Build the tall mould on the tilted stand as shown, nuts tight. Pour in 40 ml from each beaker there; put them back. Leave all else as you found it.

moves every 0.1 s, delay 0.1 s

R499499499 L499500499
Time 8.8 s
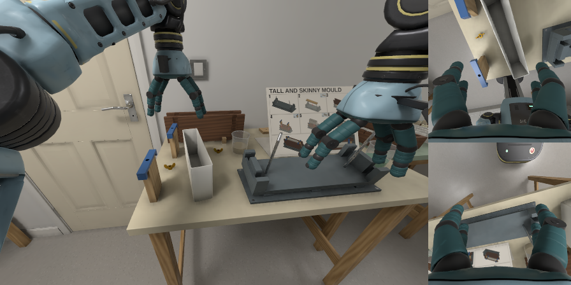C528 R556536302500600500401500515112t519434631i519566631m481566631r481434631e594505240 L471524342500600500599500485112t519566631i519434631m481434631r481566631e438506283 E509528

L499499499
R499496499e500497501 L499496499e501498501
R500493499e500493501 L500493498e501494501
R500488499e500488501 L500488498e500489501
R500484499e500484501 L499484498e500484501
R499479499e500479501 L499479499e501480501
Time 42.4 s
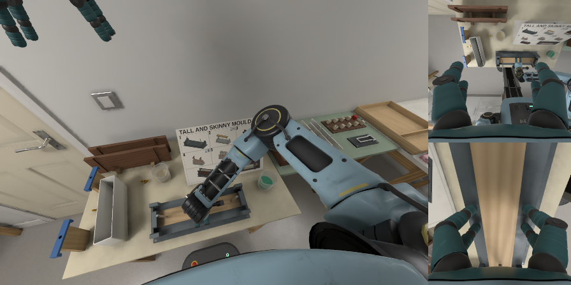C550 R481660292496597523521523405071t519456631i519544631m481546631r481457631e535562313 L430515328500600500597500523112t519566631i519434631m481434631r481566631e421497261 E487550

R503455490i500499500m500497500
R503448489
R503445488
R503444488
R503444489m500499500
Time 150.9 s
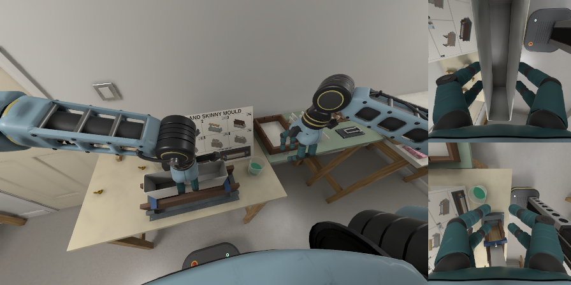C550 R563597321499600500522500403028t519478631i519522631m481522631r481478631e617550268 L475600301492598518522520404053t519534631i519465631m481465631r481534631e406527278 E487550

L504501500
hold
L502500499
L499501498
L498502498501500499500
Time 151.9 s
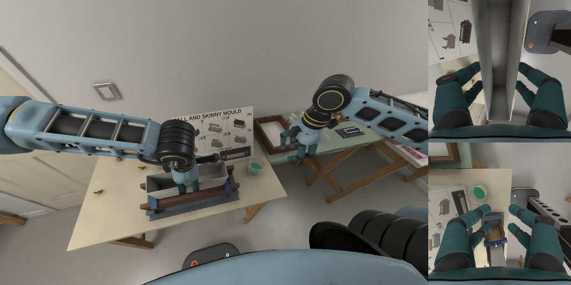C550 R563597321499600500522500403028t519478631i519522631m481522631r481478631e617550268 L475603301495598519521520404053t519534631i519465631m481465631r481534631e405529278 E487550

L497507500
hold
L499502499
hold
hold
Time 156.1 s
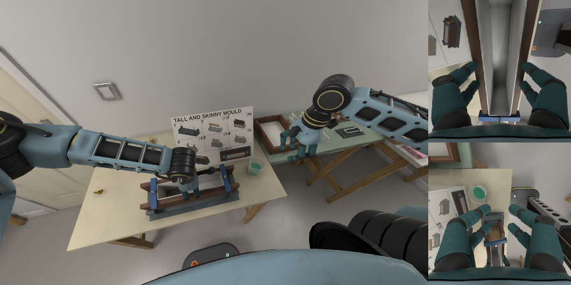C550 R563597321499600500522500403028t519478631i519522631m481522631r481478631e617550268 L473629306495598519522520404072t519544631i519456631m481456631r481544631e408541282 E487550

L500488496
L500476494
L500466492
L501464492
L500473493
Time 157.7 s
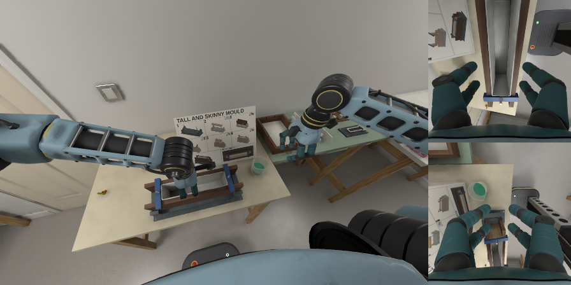C550 R561597321499600500522500403028t519478631i519522631m481522631r481478631e611549269 L472616304494598519521520404072t519544631i519456631m481456631r481544631e399535280 E487550

B512548499
B509538499
B505522499
hold
hold
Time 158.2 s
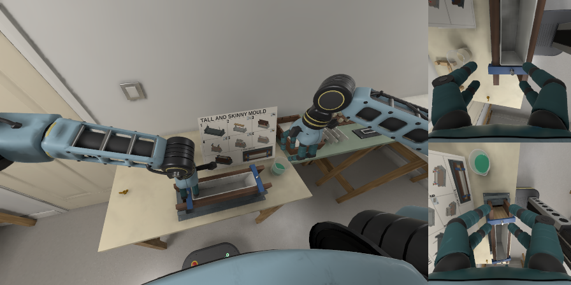C550 R564597321500600500522500403028t519478631i519522631m481522631r481478631e621550267 L475617303496598519522519404072t519544631i519456631m481456631r481544631e410535280 E487550

hold
hold
hold
hold
hold
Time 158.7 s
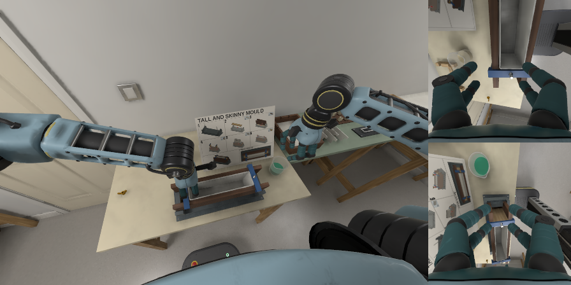C550 R562597321499600500522500403028t519478631i519522631m481522631r481478631e617550268 L473616304495598519521520404072t519544631i519456631m481456631r481544631e405535280 E487550

hold
hold
L489500500499499500500t500488500i500511500m500511500r500489500
L473500502
L453500504498497499500t500488500i500511500m500511500r500489500
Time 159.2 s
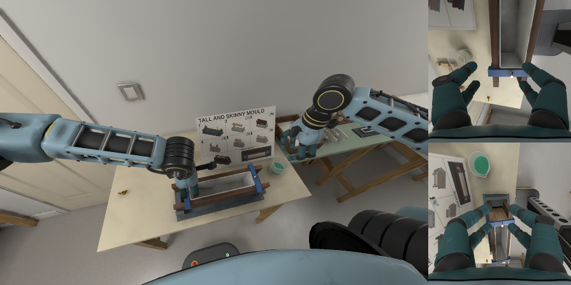C550 R563597321499600500522500403028t519478631i519522631m481522631r481478631e617550268 L473616304495598519522520404068t519542631i519457631m481457631r481543631e405535280 E487550

L438499506497496498500t500488500i500512500m500512500r500488500
L427499508496495498500t500488500i500512500m500512500r500488500
L421499509495495499500t500488500i500513500m500513500r500488500
L419500509495495499500t500495500i500512500m500512500r500487500
L417500508495495499500t500495500i500506500m500506500r500494500e462506451
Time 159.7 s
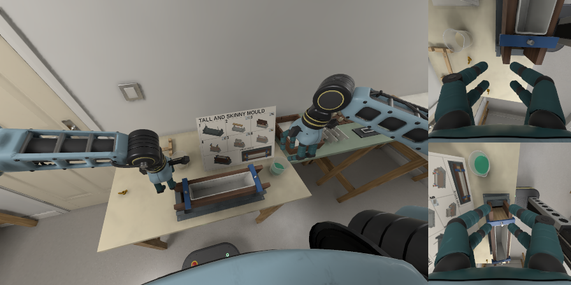C550 R563597321499600500522500403028t519478631i519522631m481522631r481478631e618550268 L448616307497599514527514405027t519521631i519477632m481477632r481524632e385537263 E487550

L416500509495495499500t500496500i500505500m500505500r500494500
L416500509495494499500t500495499i500506498m500506498r500495498
L416500509495494499500t500499500i500502499m500502499r500498499
L416500509495494499500t500499500m500501500r500499500
L416502509495495499500
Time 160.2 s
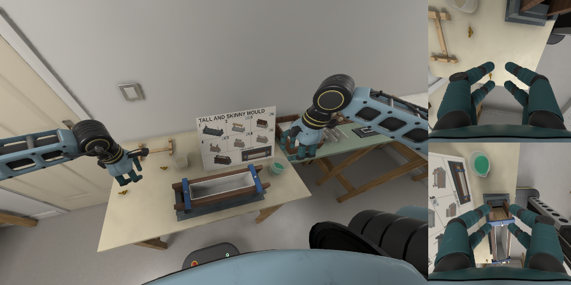C550 R563597321499600500522500403028t519478631i519522631m481522631r481478631e618550268 L420616311498600508534508406015t519516631i519485631m481485631r481516631e375539249 E487550

L418507509495495499500e494506486
L426522508496496500500
L439540506496496500500
L459559504
L476572502
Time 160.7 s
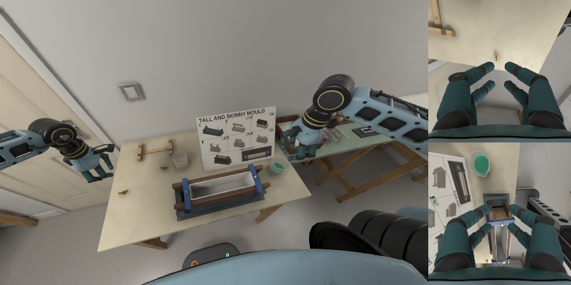C550 R563597321499600500522500403028t519478631i519522631m481522631r481478631e618550268 L390622315501600501539501408016t519516631i519484631m481484631r481516631e373543243 E487550

L490577500
L497576499
L500565499
L501552499e511521518
L501533499
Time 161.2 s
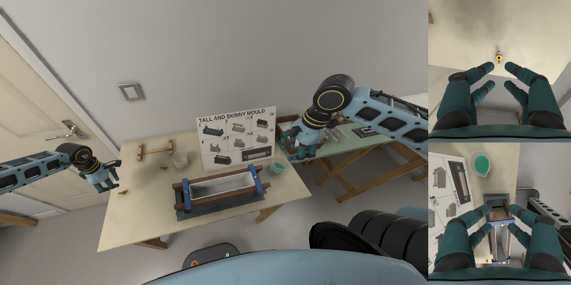C550 R563597321499600500522500403028t519478631i519522631m481522631r481478631e618550268 L384652315500600499541499409016t519516631i519484631m481484631r481516631e377555252 E487550

L502518499
hold
hold
hold
hold
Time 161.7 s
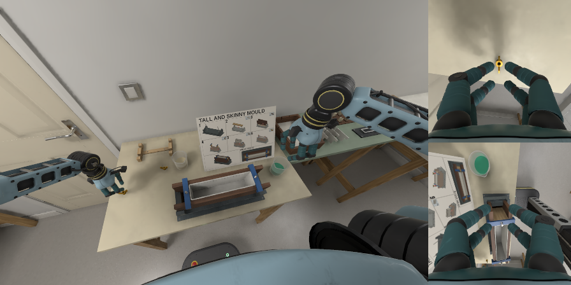C550 R563597321499600500522500403028t519478631i519522631m481522631r481478631e618550268 L384658315500600500541500409016t519516631i519484631m481484631r481516631e378557254 E487550

hold
hold
hold
L501499500
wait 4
L498509499
L497518499
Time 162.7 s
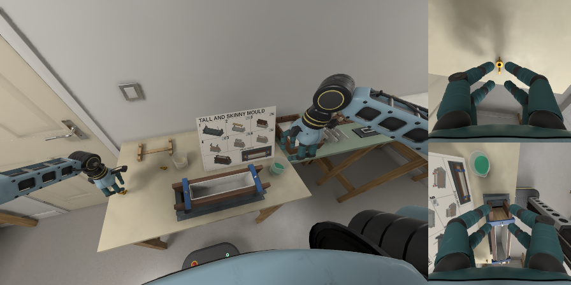C550 R563597321499600500522500403028t519478631i519522631m481522631r481478631e618550268 L384658315500600500541500409016t519516631i519484631m481484631r481516631e378557255 E487550

L497526499
L498529499
L499527499
L499522499
L500514499
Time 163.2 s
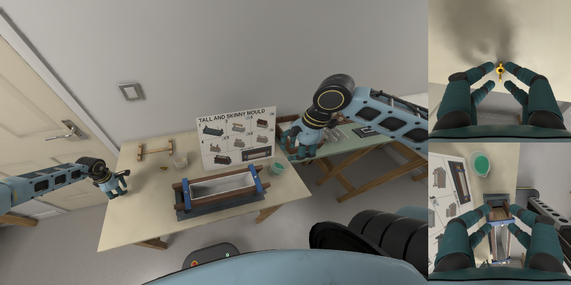C550 R563597321499600500522500403028t519478631i519522631m481522631r481478631e618550268 L383669315500600499541500409016t519516631i519484631m481484631r481516631e381563258 E487550

hold
hold
hold
hold
Lt500495500i500504500m500506500r500494500
hold
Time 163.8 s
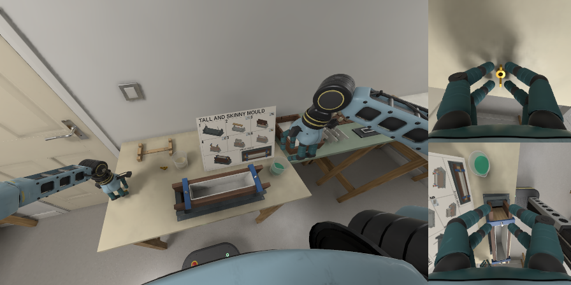C550 R563597321499600500522500403028t519478631i519522631m481522631r481478631e618550268 L383671316500600500541500409016t519516631i519484631m481484631r481516631e382564258 E487550

Lt500495500
Lt500495500i500504501m500506500r500494500
Lt500495500i500504501m500506500r500494500
Lt500495500i500504500m500506500r500494500
Lt500496500i500506500m500501499r500499499
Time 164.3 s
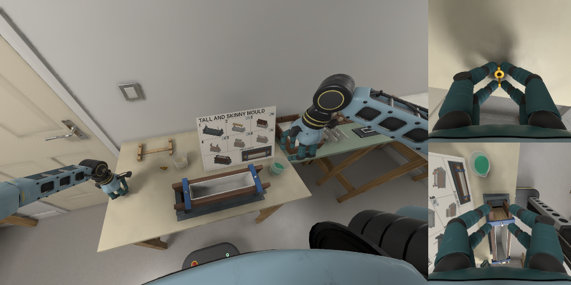C550 R563597321499600500522500403028t519478631i519522631m481522631r481478631e618550268 L383670316500600500541500409002t519507631i519489632m481492632r481509632e382564258 E487550

Lt500498499i500504498m500505498r500495498
Lt500495497i500509496m500510495r500490495
Lt500492495i500513493m500515493r500485493
Li500513494m500515493r500485493
hold
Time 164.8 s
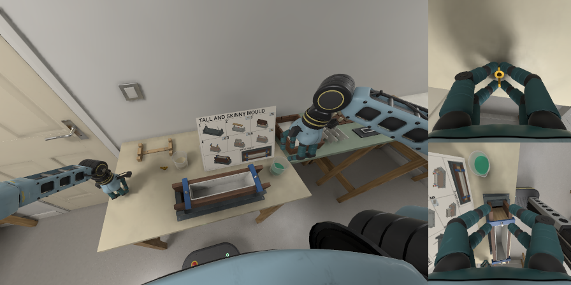C550 R563597321499600500522500403028t519478631i519522631m481522631r481478631e618550268 L383671315500600500541500409000t519506630i519491631m481492631r481508631e382564258 E487550

hold
L500495499
L500490499
L500483499
L500479499
L500476499
